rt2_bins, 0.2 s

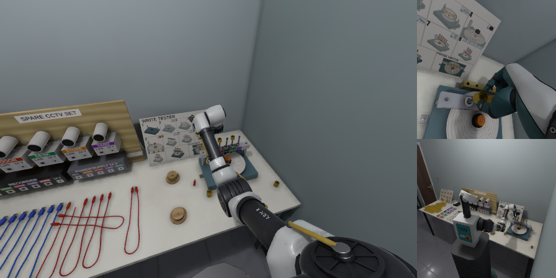R 629 -354 236, -2 -2 -100, 87 -50 -1, 10, tips 15 30 125, 15 65 125, 7 45 63, -10 43 56, -22 42 51. Base. Camera 72 -43 736, 70 -35 -62, -45 -89 0

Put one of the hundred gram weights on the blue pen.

0 128 128 128 128 128 128 220 128 123 129 128 134 129 128 128 128 128 128 128 128 128 128 128 128 128
